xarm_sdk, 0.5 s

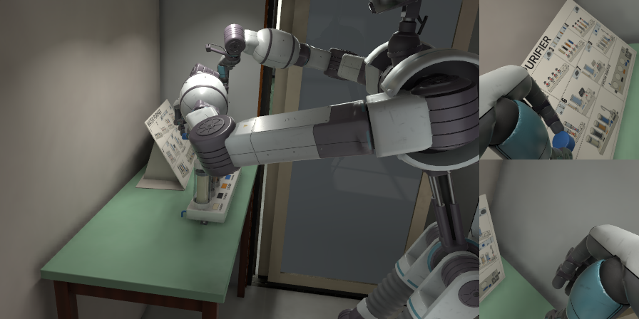R 662 -624 344, 0 0 -100, 31 -95 0, 32, tips 21 32 153, 30 84 155, 5 84 154. L 742 -355 231, 3 -1 -100, -80 60 -3, 10, tips 21 -36 153, 23 -78 154, 9 -55 79. Base. Camera 315 1028 663, 15 -93 -34, -98 -18 6
right.set_servo_cartesian([662.5, -624.0, 344.2, 180.0, -0.1, 18.2])
right.set_gripper_position(227)
right.move_thumb(21.3, 31.9, 153.5)
right.move_index(29.5, 84.0, 154.6)
right.move_middle(5.3, 84.2, 154.2)
left.set_servo_cartesian([742.4, -355.1, 230.9, -178.2, 0.6, -126.6])
left.set_gripper_position(71)
left.move_thumb(21.2, -36.0, 152.5)
left.move_index(23.5, -77.8, 154.1)
left.move_middle(8.7, -54.9, 78.8)
base.move(0.0, 0.0, 0.0)

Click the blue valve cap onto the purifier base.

right.set_servo_cartesian([662.2, -624.0, 344.3, 180.0, -0.1, 18.2])
right.set_gripper_position(229)
right.move_thumb(21.5, 31.4, 153.5)
right.move_index(29.5, 84.4, 153.9)
right.move_middle(5.4, 84.3, 154.2)
left.set_servo_cartesian([646.4, -431.3, 258.0, -178.6, -0.1, -123.0])
left.set_gripper_position(0)
left.move_thumb(23.6, -57.9, 145.5)
left.move_index(26.5, -57.8, 147.0)
left.move_middle(8.7, -55.0, 78.8)
base.move(0.1, 0.0, 0.0)
